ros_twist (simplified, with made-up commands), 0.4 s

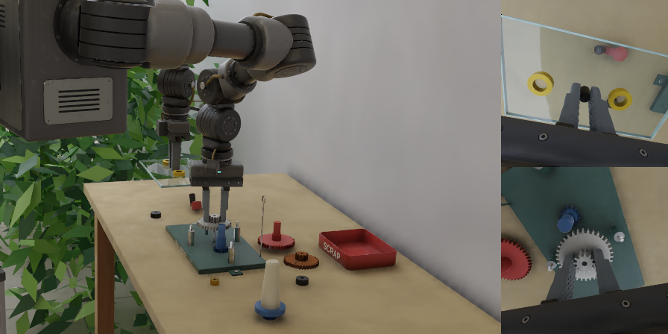R 433 13 74, 0 0 -100, -90 43 0, 25. L 499 313 109, 0 0 -100, -25 -97 0, 13. Base. Camera -437 -1348 627, 56 79 -26, 82 -56 5

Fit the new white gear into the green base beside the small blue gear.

right_twist: {linear: {x: 0.000, y: 0.000, z: -0.027}, angular: {x: 0.01, y: 0.00, z: 0.03}}
right_gripper: {position: 0.000}
left_twist: {linear: {x: 0.000, y: 0.000, z: 0.000}, angular: {x: 0.00, y: 0.00, z: 0.00}}
left_gripper: {position: 0.000}
cmd_vel: {linear: {x: 0.000, y: 0.000}, angular: {z: 0.000}}
